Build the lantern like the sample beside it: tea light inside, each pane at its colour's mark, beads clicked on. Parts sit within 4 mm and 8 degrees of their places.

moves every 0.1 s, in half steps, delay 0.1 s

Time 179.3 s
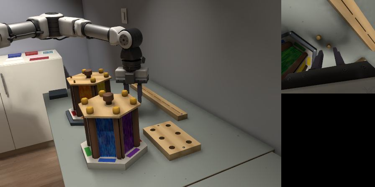C521 R488587454500600500598500482033e411517498

R500500500
hold
R500502500
R503514502
R505526503
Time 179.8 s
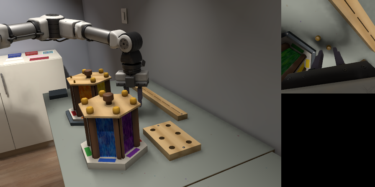C521 R488589454500600500598500482033e411518498

R505534503
R502532501
R500520500
hold
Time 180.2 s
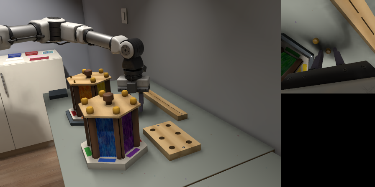C521 R489595455500600500598500482033e412521497

hold
R500500500500500500467
hold
hold
hold
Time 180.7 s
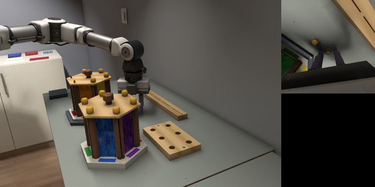C521 R489596455500600500598500482022e412521497

hold
hold
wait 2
R500470500
R497438501
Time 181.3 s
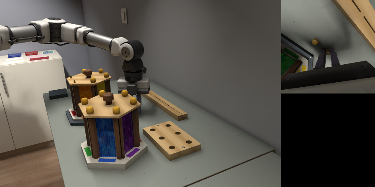C521 R489596455500600500598500482017e412520497

R493408500
R488394497
R479388496
R468390494
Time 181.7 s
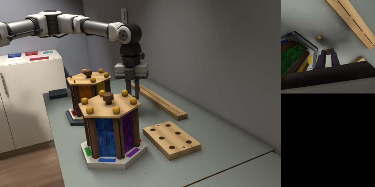C521 R488579454500600500598500482017e410512498

R452396490e462454511
R435406486
R418426483
R405444481
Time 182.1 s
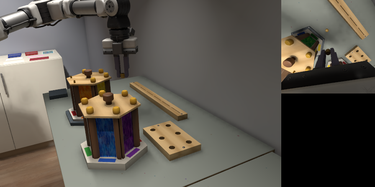C521 R476555452501600500598499482017e399500501

R394464479
R388480477
R387496476
R392512480
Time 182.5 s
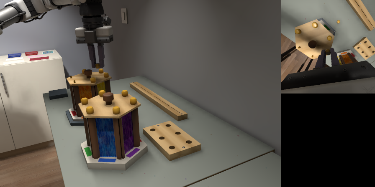C521 R454549448501600501598500482017e383496505

R420534484
R452548490
R479536496
R492514497
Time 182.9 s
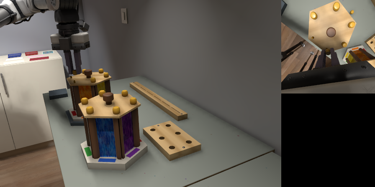C521 R440554445500600501598500482017e376499506

hold
hold
R502504501
R500508500
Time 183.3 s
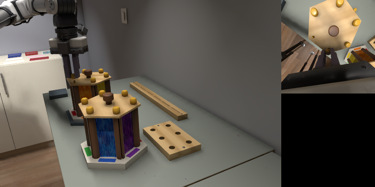C521 R439556445500600501598500482017e375500507

R500510500
R501510498
R500508500
R498508499
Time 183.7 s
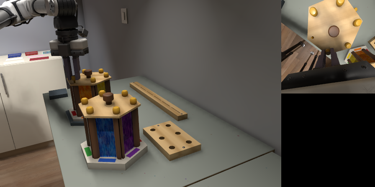C521 R439558444500600500598500482017e375501507

hold
R500502500
hold
hold
R500502500
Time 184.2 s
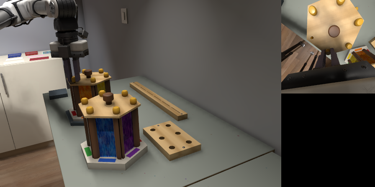C521 R439559445500600501598500482017e375501507

R500506500
R500510500
R500510500
R500514500
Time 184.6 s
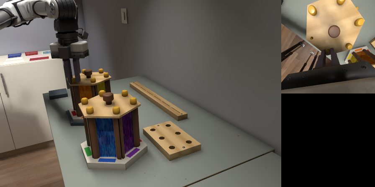C521 R439560445500600501598500482017e375502507

R500518500
R500522500
R500526500
R502500501
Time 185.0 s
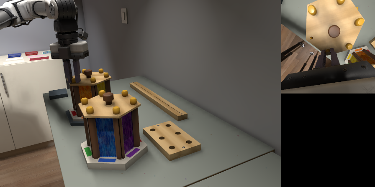C521 R439560444501600501598500482017e375502507

hold
hold
R498500499
hold
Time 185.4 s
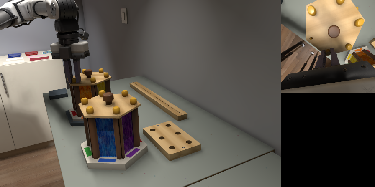C521 R439560445500600500598500482017e375502507

hold
hold
R498500499500500500514
hold
hold
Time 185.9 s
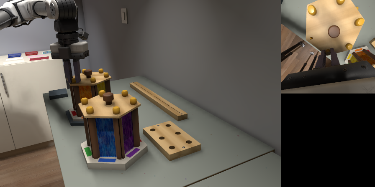C521 R439560444500600501598500482017e375502507

hold
hold
hold
R503476502500498500500
R510452507500496500500
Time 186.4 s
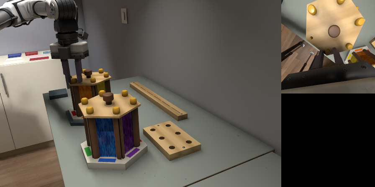C521 R439560444500600501598500482031e375502507

R539442521500490500500
R573448535500486500500
R595466545500484500500
R603484550500484500500
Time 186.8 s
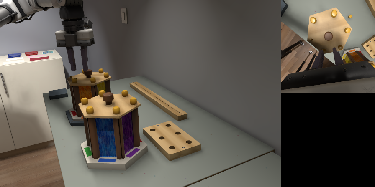C521 R447550448500600500599500488031e378497505

R604504553500482500500
R602520552501482498500
R592546546501482498500
R579570540501484498500
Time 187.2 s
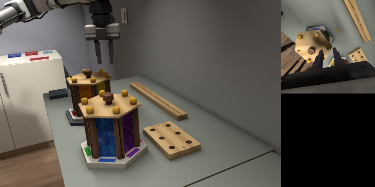C521 R470550460500600500600500502031e394498502

R561594530501484498500
R545608522501482498500
R529616514501482498500
R516616508501484498500
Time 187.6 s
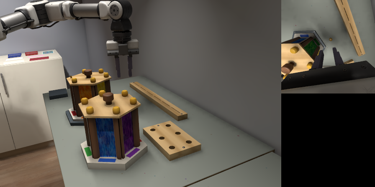C521 R482566465500600500599500513031e400506502

R507602504500486500500
R503580502500490500500
R502546501
hold
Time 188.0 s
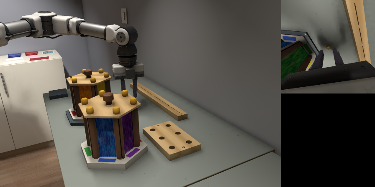C521 R484587467500600499597501523031e403516502

hold
R498500499
R500502500
R499514497
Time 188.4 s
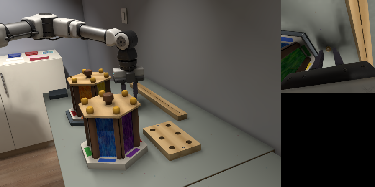C521 R484589467500600500597500523031e403517502

R501526496501498498500
R501534496
R501530498
R500520500
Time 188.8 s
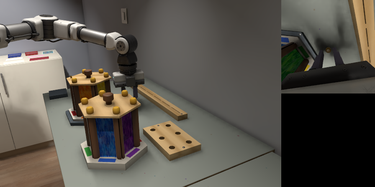C521 R484594466501600500597499524031e403520502

hold
hold
R500498500500500500469
hold
hold
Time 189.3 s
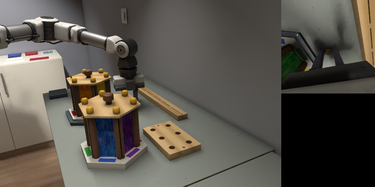C521 R484596466501600500597499524031e403520502

hold
hold
hold
hold
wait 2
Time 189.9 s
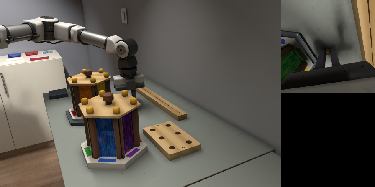C521 R484596466501600500597499524017e403520502

hold
R500474500
R500446500
R497416501
R493402503
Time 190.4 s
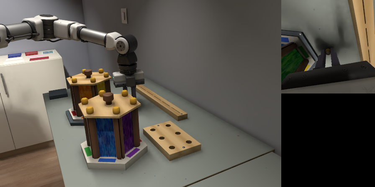C521 R484590466501600500597499524017e403517502

R488392504
R483392504
R471396508
R458404513
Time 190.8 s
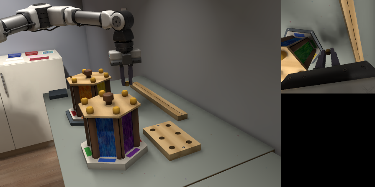C521 R481566467501600500597499524017e397503502

R436426518
R416452519e417482518
R400474514
R395484503
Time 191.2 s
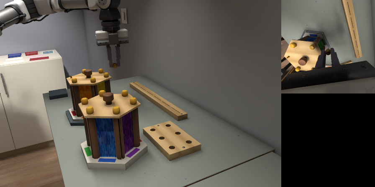C521 R469553470501600501597499524017e386498504

R394490486
R398492470
R402498456
R408506450
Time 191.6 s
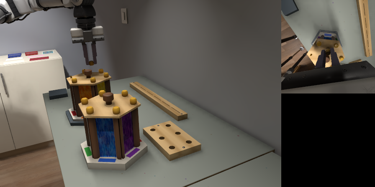C521 R448551468501600501597499524017e367497506

R432524458
R458536473
R483530486498502499500
hold
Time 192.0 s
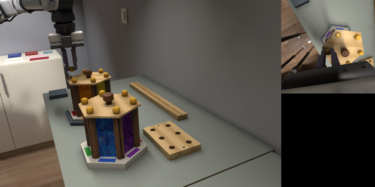C521 R433554460501600501597499524017e356498506

R500502500500500500500
hold
hold
R500502500
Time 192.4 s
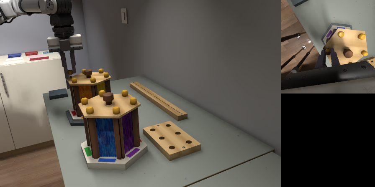C521 R432556459501600501597499523017e356499506

R499504502
R499508502
R500510500
R500510500
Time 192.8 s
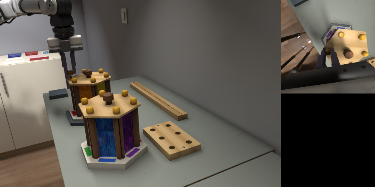C521 R432557459501600501597499523017e356499506

R500508500
hold
hold
hold
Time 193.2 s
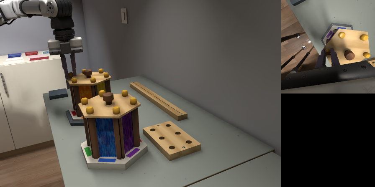C521 R432559459501600501597499523017e356500506

R500502500
R500506500
R500510500
R500510500
R500514500
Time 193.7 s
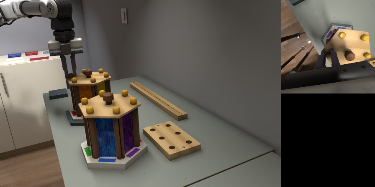C521 R432559459501600501597499523017e356500506

R500518500
R500522500
R502502501
hold
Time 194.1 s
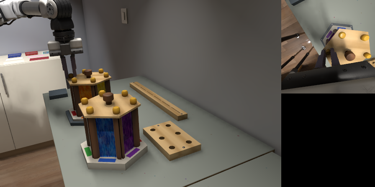C521 R432560459501600501597499523017e356501506

hold
hold
hold
R500500500
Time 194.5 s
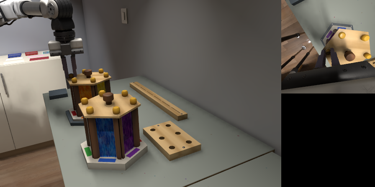C521 R433560459501600500597499523017e356501506

hold
R500500500500500500513
hold
hold
hold
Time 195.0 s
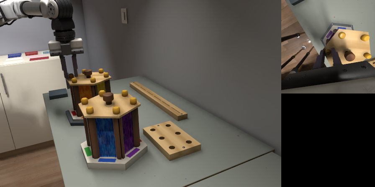C521 R433560459501600500597499523030e356501506

R498500499
hold
hold
hold
R501478503
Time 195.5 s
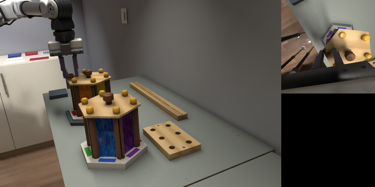C521 R432560459501600500597499523030e356501506

R500456507500500500530
R500438529
R501434553
R501438575
